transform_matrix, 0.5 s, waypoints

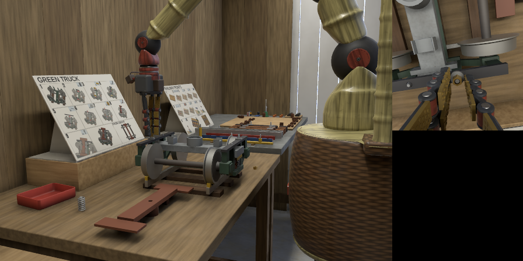R 649 36 175, 0 0 -100, 13 99 0, 21. Base. Camera 62 1103 364, 37 -92 -16, -93 -37 -1
matrix: -0.992 0.129 -0.001 0.649 0.129 0.992 -0.003 0.036 0.000 -0.003 -1.000 0.175; gripper: 0.021
base: 0.000 0.000 0.000

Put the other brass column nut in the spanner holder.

matrix: -0.551 0.835 0.004 0.649 0.835 0.551 -0.001 0.035 -0.003 0.002 -1.000 0.175
